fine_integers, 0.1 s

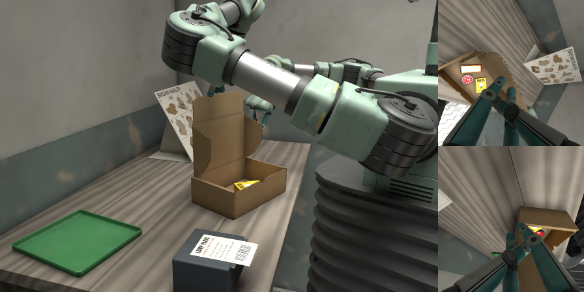R 595 -174 966, 9 35 -93, -90 44 8, 28, tips 0 34 130, 13 12 155, -13 7 155. L 567 49 1156, 53 -11 -84, 85 11 52, 30, tips 0 -34 130, 13 -13 156, -15 -8 156. Base. Camera -108 798 1286, 63 -72 -29, -76 -66 0
59465,-17439,96563,-14941,24269,3735,2834,0,3394,12977,1291,1249,15537,-1296,672,15528,56737,4881,115575,17858,19256,4042,3003,0,-3375,13001,1284,-1254,15558,-1536,-805,15565,0,0,0

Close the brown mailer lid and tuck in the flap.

63503,-16563,94665,-14686,24727,5109,2819,0,3345,13018,1276,1252,15536,-1680,876,15574,60068,43,116706,18448,18225,4997,2977,0,-3299,13086,1269,-1257,15556,-1607,-848,15536,3,3,2
